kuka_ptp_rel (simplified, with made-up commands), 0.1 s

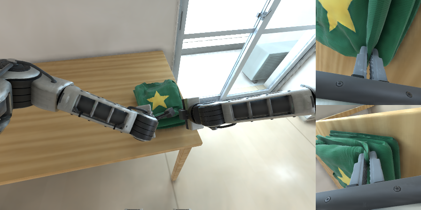R joints 79 40 -116 115 -158 53 3, 460 -102 53, 60 22 -77, -76 -16 -63, 7. L joints 78 18 -116 112 28 -82 32, 429 45 53, 64 4 -77, -76 -16 -63, 7. Torso joints 446. Base. Head 0 50. Camera 117 0 515, 64 0 -77, 0 -100 0

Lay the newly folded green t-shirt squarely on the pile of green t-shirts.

R: PTP_REL {A1 0.09, A2 -0.03, A3 0.05, A4 -0.14, A5 0.14, A6 -0.11, A7 -0.09}
R: GRIP(5.0)
L: PTP_REL {A1 0.11, A2 0.12, A3 0.02, A4 -0.05, A5 0.03, A6 0.14, A7 -0.12}
L: GRIP(4.3)
